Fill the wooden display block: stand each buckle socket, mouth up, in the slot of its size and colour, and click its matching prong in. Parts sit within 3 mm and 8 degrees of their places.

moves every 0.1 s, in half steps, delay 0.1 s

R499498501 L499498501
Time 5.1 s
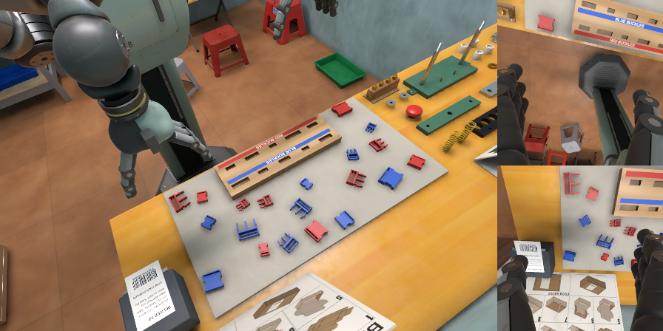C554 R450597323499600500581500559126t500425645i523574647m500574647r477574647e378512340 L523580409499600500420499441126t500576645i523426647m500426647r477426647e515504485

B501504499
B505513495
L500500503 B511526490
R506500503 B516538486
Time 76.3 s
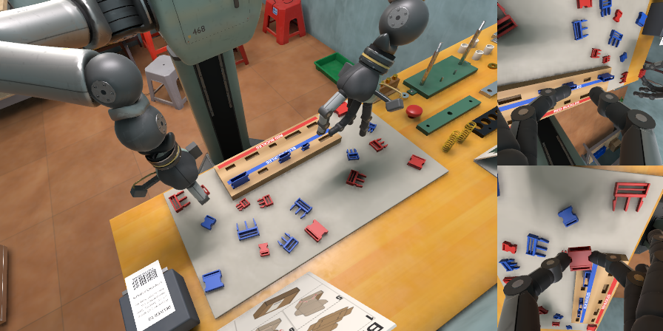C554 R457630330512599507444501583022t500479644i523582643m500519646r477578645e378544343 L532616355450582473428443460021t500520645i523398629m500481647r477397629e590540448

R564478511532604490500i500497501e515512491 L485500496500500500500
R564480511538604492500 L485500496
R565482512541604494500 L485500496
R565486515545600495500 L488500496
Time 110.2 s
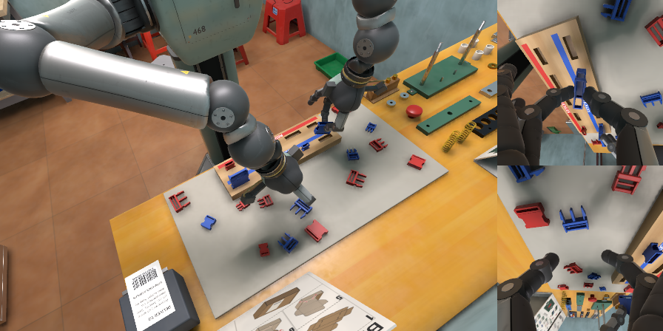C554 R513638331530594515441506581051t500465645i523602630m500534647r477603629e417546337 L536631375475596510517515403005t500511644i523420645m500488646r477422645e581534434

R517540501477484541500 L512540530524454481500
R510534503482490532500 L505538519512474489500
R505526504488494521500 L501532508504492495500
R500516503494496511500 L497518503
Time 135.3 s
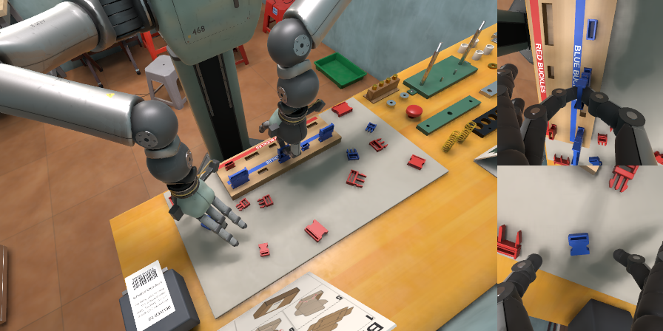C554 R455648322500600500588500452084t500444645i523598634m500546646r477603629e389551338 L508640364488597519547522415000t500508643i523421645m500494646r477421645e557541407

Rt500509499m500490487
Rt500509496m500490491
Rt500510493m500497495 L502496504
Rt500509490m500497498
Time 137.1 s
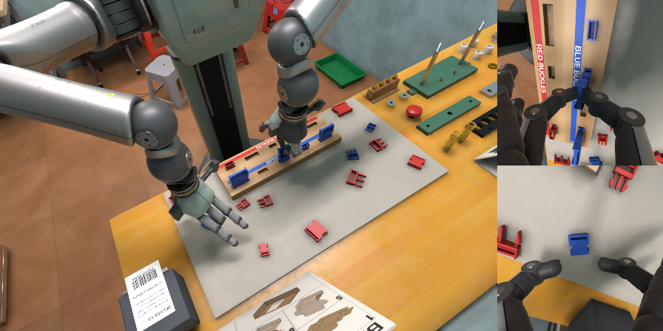C554 R455648322500600500588500452038t500470629i523601630m500527631r477602630e389551338 L508640364489597519547522415000t500508643i523421645m500494646r477421645e557540407

R498524506 L500512503
R499526507500498500500 L500514503
R499528504 L500514503
R500528503 L500514503
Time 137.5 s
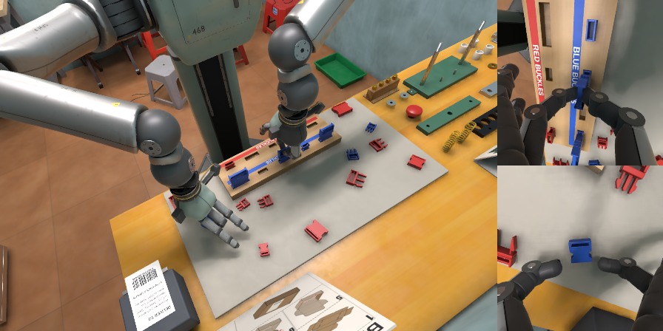C554 R455654322500600500588500453038t500471629i523601630m500527631r477602630e389553337 L508642364489597519547522415000t500508643i523423645m500494646r477423645e557542407

R500524503 L500516503
R502518501t500502500m500499500r500501499 L500520503
Rt500505500m500495500 Lt500473483m500542466
R502500501t500508500m500492500
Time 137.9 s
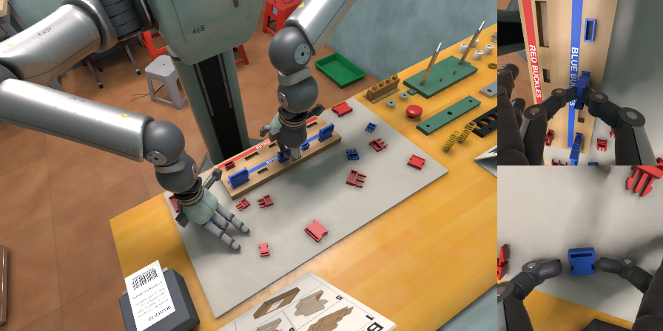C554 R455659322500600500588500453038t500471629i523601630m500527631r477602630e390556336 L508644364489598519548522415000t500508643i523422645m500494646r477422645e557543406

Rt500505500m500496500 L499510504
Rt500503499i500500499m500495498r500500499 L499500504
Rt500506497i500497503m500491495r500497502 L499494504
Rt500508496i500494505m500487493r500494505 L500490503
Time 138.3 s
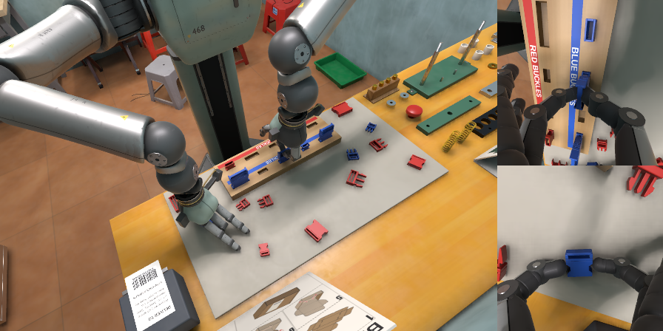C554 R455659322500600500588500453027t500476629i523601630m500521630r477601631e390557336 L508643364489598519547522415000t500508643i523422645m500494646r477422645e557543406

R500496503i500493506m500489495r500493506
R497494503t500508497i500492506m500489496r500493505
R497492503i500493505r500493505
R499488504t500508497i500494504m500488495
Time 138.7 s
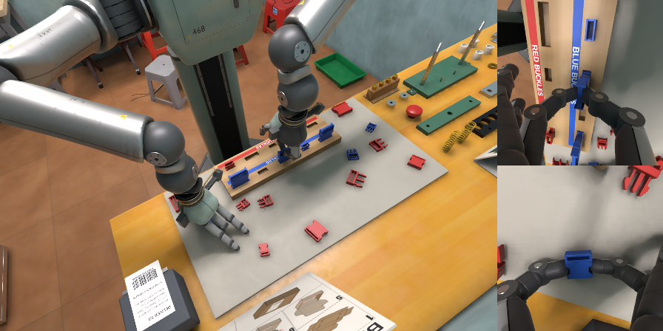C554 R455658322501600500588499453022t500478628i523596635m500519629r477595635e390556337 L508642364489597519547522415000t500508643i523422645m500495646r477422645e557542406

R499482504m500487494r500493504
R500476503t500508497i500499501r500494504e504486501
R502474501r500494503e506482502
R500478503r500494503
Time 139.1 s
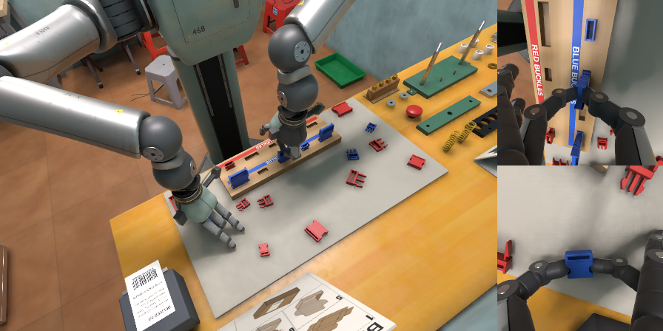C554 R455655322500600500588500453022t500479628i523586642m500519629r477588640e389554337 L508642364489597519547522415000t500508643i523422645m500495646r477422645e557542406

R500486503
Rr500496502
Rr500496502
hold
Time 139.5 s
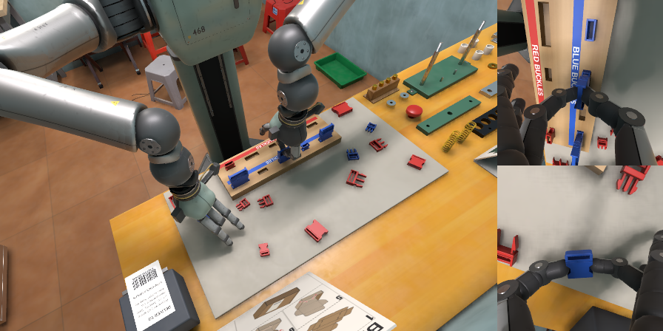C554 R455652322500600500588500453022t500479628i523589640m500519629r477581644e389552337 L508642364489597519547522415000t500508643i523422645m500495646r477422645e557542407

R500496503
R503482503 L500502503
R505466504500498500500 L500504503t500478487m500536475
R511454506500484500500 L502504504t500491496m500515493
R516450508500468500500 L502502504t500501500m500501500
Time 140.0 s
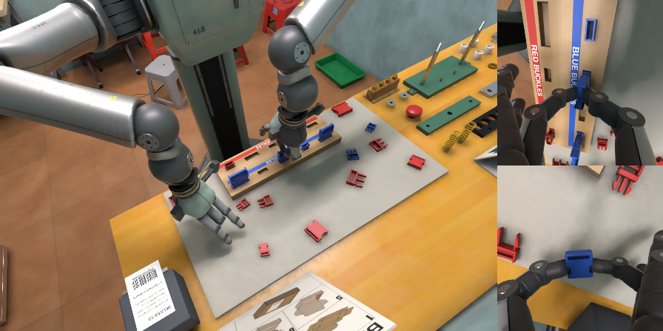C554 R456649322500600500589500453022t500479628i523589640m500519629r477579645e389551338 L508643364489597519547522415000t500508643i523422645m500495646r477422645e557543406

R527446514501450496500 L500502503m500500499
R536446516503438490500e508470506 L500500503t500501500m500500499
R546450519504430485500 L500496503t500501500
R554454523504424480500 L500488503t500503500m500499499
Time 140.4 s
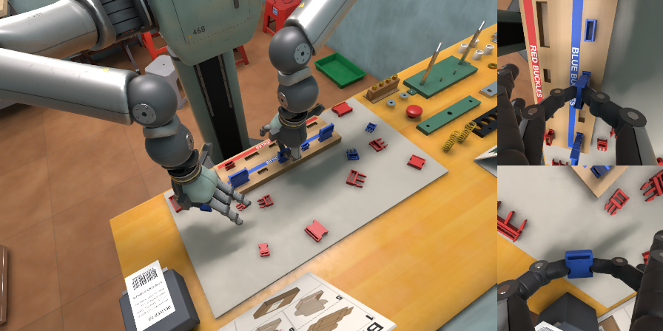C554 R461638325504600502599496486022t500479628i523589640m500519629r477579645e389545339 L508643364489597519547522415000t500509643i523422645m500491647r477422645e557543406

R561460526503422474500 L500476503t500508500i500493497m500494499r500493497
R568464527501422467500e499494502 L502464501t500512501i500486492m500491499r500486492
R571472530498422462500 L506460499499502502500t500512501i500486492m500491500r500486492
R573478531494422459500 L508460496497508503500t500505502i500487491m500496501r500487491
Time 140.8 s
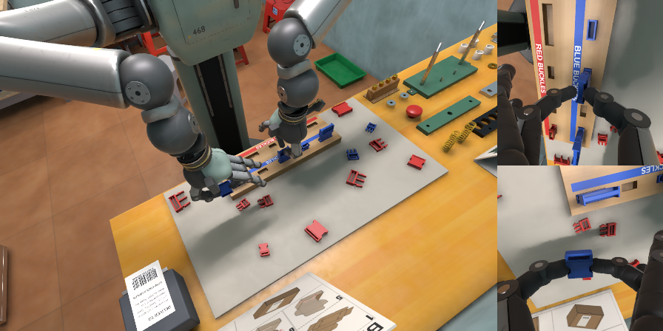C554 R474629330519597511588478542022t500479628i523589640m500519629r477579645e390543340 L508639364489597519547522415011t500515643i523417643m500487646r477417643e557540407

R573486531491422457500 L515458491487532513500t500503501i500489492m500497501r500489492
R576490531487422453500 L524450486474560525500t500500501i500491494r500491494e542466547
R573494531482428449500 L531446484462576531500t500499500
R572496532479432447500 L538444482451584532500t500499500i500496497r500496497
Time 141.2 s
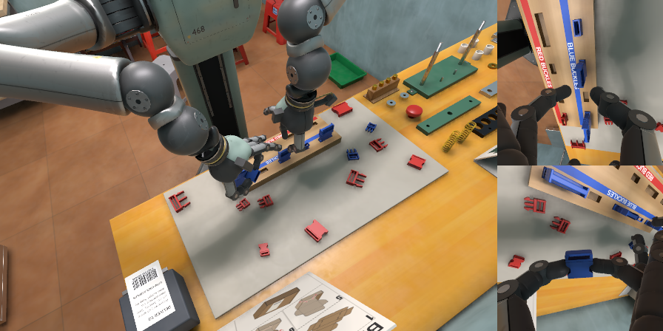C554 R490626336540589523540461583022t500479628i523589640m500519629r477579645e390546339 L511630362483598513524517404022t500521645i523402633m500482647r477402633e562534414

R566502530475438449500e509530492 L540448479444586527500i500498498r500498498
R561506526473440447500e512528492 L541452472437588524500
R554508526472448452500 L535466467436582518500i500498498r500497498
R548512524471454453500 L530480463436576512500i500497497
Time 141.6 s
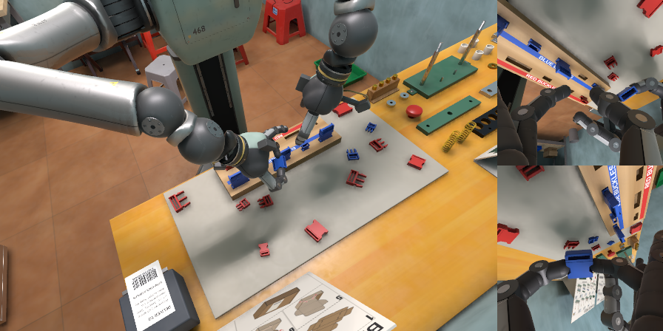C554 R506626342558575533481473594022t500479628i523589640m500519629r477579645e391552337 L519618356464593490462475411022t500521645i523400631m500481647r477400631e577531431

R540514520478466461500 L512500469444564506500
R531514515486478470500 L496518479456548500500r500499499
R517508511494490482500 L492516491474526497500i500496496
R503502505 L496506499491508498500i500497497e498502496
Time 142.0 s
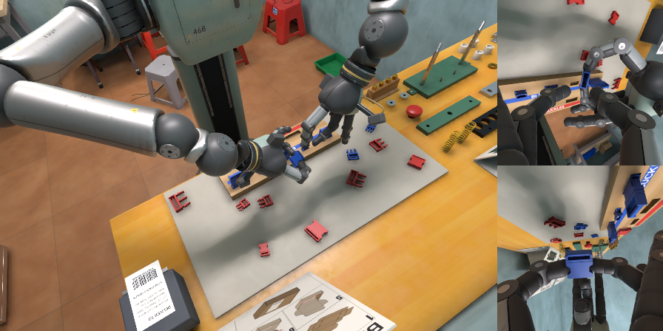C554 R515629347568562539451498587022t500479628i523589640m500519629r477579645e394559335 L522618348450583474430444456022t500521645i523400632m500481647r477397629e584537438

hold
L497498503
Li500497498
hold
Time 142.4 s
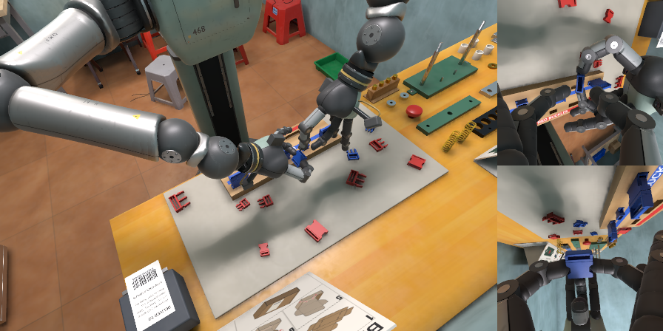C554 R516629347569560539451500587022t500479628i523589640m500519629r477579645e394560335 L522618348450582472428443461022t500521645i523400632m500481647r477397629e584537438

Li500497497
R499500502
L499498502i500499499
hold
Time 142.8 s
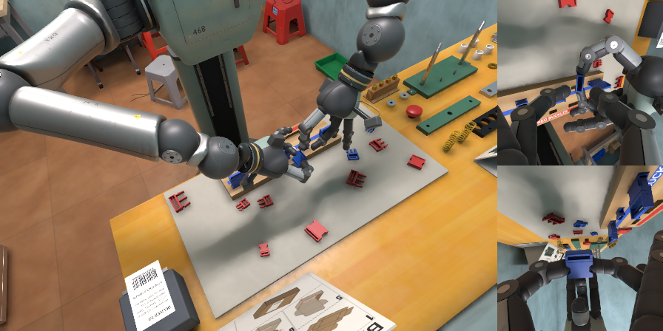C554 R516630347569560539451500587022t500479628i523589640m500519629r477579645e394560335 L522619348450582472428443460022t500521645i523398629m500481647r477397629e584537438

L499500502
hold
L494504501500502500500
L487516497499504502500
L484526495
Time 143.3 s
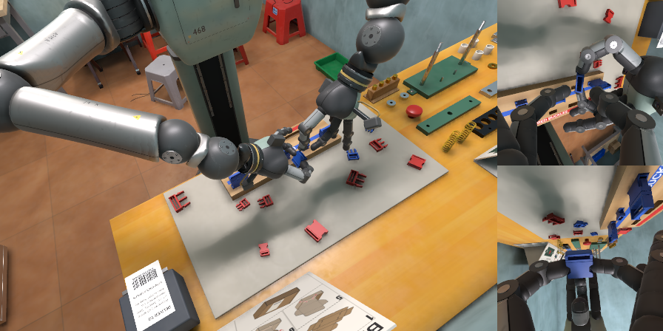C554 R516630347569560539451500587022t500479628i523589640m500519629r477579645e394560335 L521619348450582473428443461022t500521645i523397629m500481647r477397629e584537437

L485524496500502500500
L487514497
L491508498
L494504501t500497500m500503500
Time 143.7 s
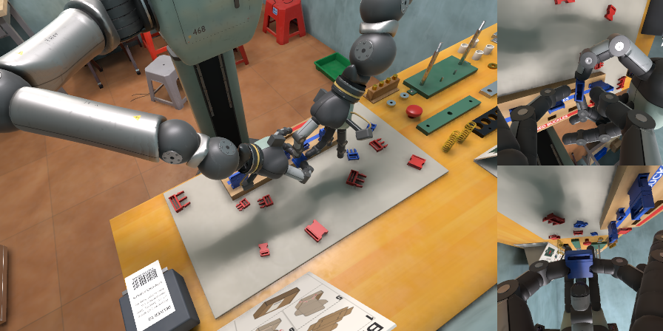C554 R516630347569560539451500587022t500479628i523589640m500519629r477579645e394560335 L518624346449582474427443462022t500521645i523397629m500481647r477397629e583539434

L499502502t500495500m500505500
L499502502t500495500m500505500
Lt500495500m500505500
Lt500495500m500505500
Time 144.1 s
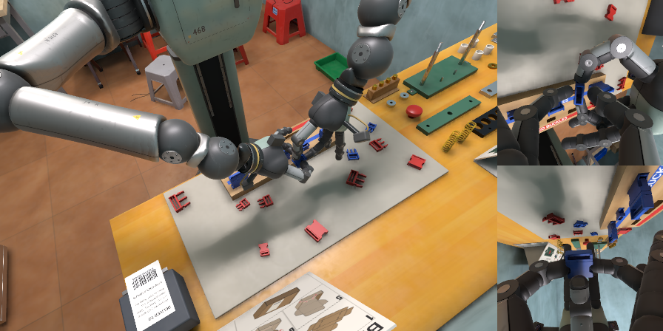C554 R516630347569560539451500587022t500479628i523589640m500519629r477579645e394560335 L518625346449582474427443462015t500517645i523397629m500485647r477397629e583540433

Lt500495500m500505500
Lt500495500m500501500
Lt500496498m500508497
Rt500504499m500492497 Lt500484492i500504504m500526486r500504504
